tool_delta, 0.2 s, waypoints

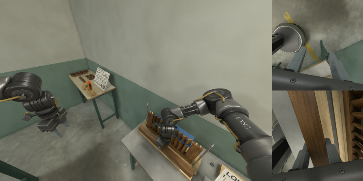R 178 684 310, 0 100 0, 72 0 69, 34. L -392 451 282, 0 100 0, -2 0 100, 52. Base. Camera 835, 0 56 83, 100 0 0

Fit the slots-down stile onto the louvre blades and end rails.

R506526429500500500490 L500500500 B500500500
